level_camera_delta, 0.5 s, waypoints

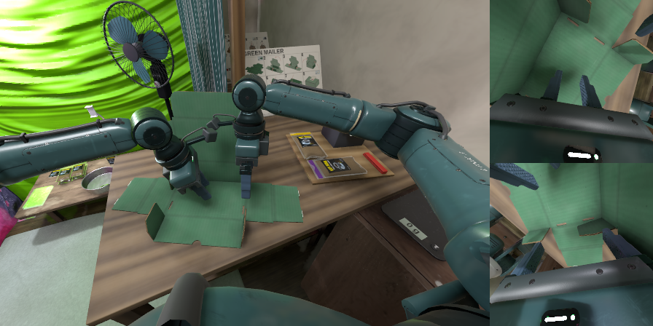R 7 343 335, -1 99 -13, 8 13 99, 110. L -104 371 320, 31 94 13, 26 5 -96, 34. Base. Head -14 41. Camera 436, 0 66 75, 100 0 0

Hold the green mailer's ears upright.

R500508498496499500501 L462486479505459503500 B500500500
